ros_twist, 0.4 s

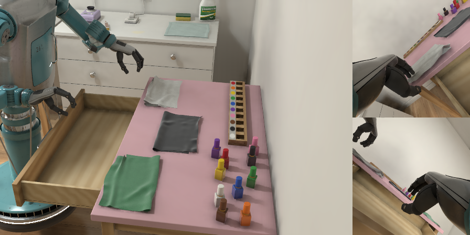R 322 -199 800, 78 0 -63, 63 1 78, 37, tips 15 21 124, 21 73 125, 5 73 126. L 493 112 836, 28 1 -96, -96 -1 -28, 37, tips 15 -21 124, 21 -73 125, 4 -73 125. Base. Camera 875 -1483 1560, -10 86 -51, 99 13 3

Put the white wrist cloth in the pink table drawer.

right_twist: {linear: {x: 0.178, y: 0.097, z: 0.014}, angular: {x: 0.00, y: 0.37, z: -0.01}}
right_gripper: {position: 0.038}
right_thumb: {thumb_x: 0.000, thumb_y: 0.000, thumb_z: 0.000}
right_index: {index_x: 0.000, index_y: 0.000, index_z: 0.000}
right_middle: {middle_x: 0.000, middle_y: 0.000, middle_z: 0.000}
left_twist: {linear: {x: 0.050, y: 0.029, z: -0.012}, angular: {x: 0.00, y: 0.13, z: 0.00}}
left_gripper: {position: 0.037}
left_thumb: {thumb_x: 0.000, thumb_y: 0.000, thumb_z: 0.000}
left_index: {index_x: 0.000, index_y: 0.000, index_z: 0.000}
left_middle: {middle_x: 0.000, middle_y: 0.000, middle_z: 0.000}
cmd_vel: {linear: {x: 0.000, y: 0.000}, angular: {z: 0.000}}
